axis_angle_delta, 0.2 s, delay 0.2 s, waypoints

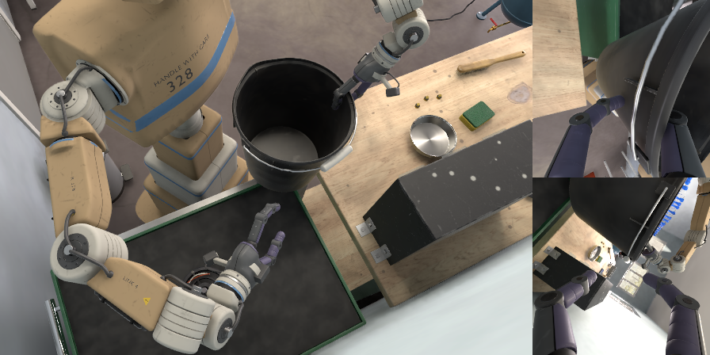R 464 -238 320, 0 95 -33, -41 30 86, 62, tips 0 -41 146, 0 37 147. L 433 123 250, -25 -46 -85, -40 -75 52, 0, tips 0 14 144, 0 -3 144. Camera 532 -463 1089, -16 36 -92, 85 53 5

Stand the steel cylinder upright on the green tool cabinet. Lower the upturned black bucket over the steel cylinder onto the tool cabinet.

right position: -1.2 6.1 3.5; rotation: -0.83 0.19 0.53 22.6; gripper: 6.0; thumb: 0.0 0.3 0.0; index: 0.0 0.1 0.1
left position: 0.0 0.0 0.0; rotation: -0.97 -0.22 -0.07 0.8; thumb: 0.0 -2.6 -1.5; index: 0.0 3.2 -2.2
